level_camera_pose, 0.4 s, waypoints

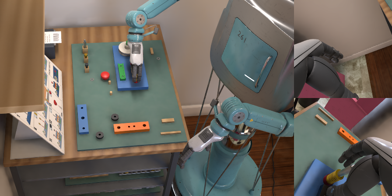R 57 1245 1198, 0 100 -4, 0 -4 -100, 55, tips 15 11 125, 24 81 125, 6 81 126. L 257 1184 770, 0 100 0, 84 0 55, 96, tips 15 12 123, 21 -106 124, 4 -106 125. Base. Camera 2105, 6 76 65, 100 -8 0
R514811550500600496500496400055t500500500i500500500m500500500 L564796443500600500584500555096t500500500i500500500m500500500 B500500500

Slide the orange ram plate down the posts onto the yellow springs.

R514789548
